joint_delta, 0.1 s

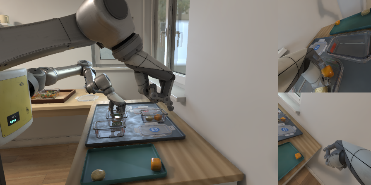R joints 77 84 -50 109 90 -74 30, 644 -356 268, 0 0 -100, 95 30 0, 0, tips 27 85 103, 31 114 134, 5 43 70, -11 40 63. L joints 71 79 -80 139 52 -51 58, 539 193 42, -1 0 -100, -84 55 0, 20, tips 14 -24 134, 17 -73 135, 7 -48 72, -11 -45 65. Torso joints 563. Base. Camera 578 -747 402, 9 97 -22, 100 -9 0

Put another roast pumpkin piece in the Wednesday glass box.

Rt500501499i500505497m500500499r500500500 L494497499498492501502498t500500499i500501500m500500500r500500500 B500500500
